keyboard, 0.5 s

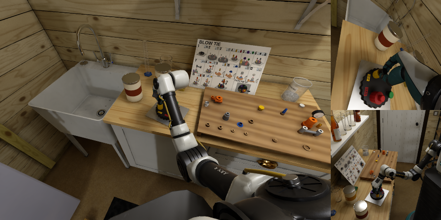R -28 541 555, 1 100 7, -66 -4 75, 13, tips 19 32 124, 19 62 125, 5 58 125, -10 43 56, -22 42 51. Base. Head -21 48. Camera 1549, 0 75 67, 100 0 0

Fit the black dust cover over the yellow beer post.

> d1 f13 s2 x13 thumb 2 1 0 index -1 0 0 middle 0 1 2
